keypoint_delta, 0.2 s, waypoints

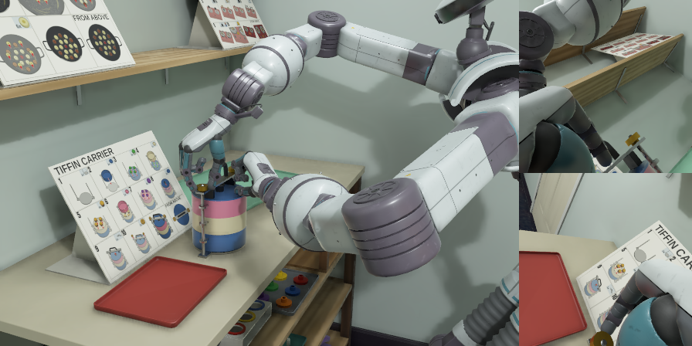R -137 437 1334, 0 100 0, -93 0 -37, 12, tips 21 35 153, 23 81 155, 9 55 92. L -48 455 1390, -52 55 65, 19 82 -54, 3, tips 21 -41 153, 24 -75 155, 9 -54 93. Base. Camera 635, 0 29 96, 100 -1 0

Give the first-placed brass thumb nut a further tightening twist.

R499501501490499488510499509t501516496i502485496m500499496 L499506501505514490498488508t501516503i499500500m499500500 B500500500
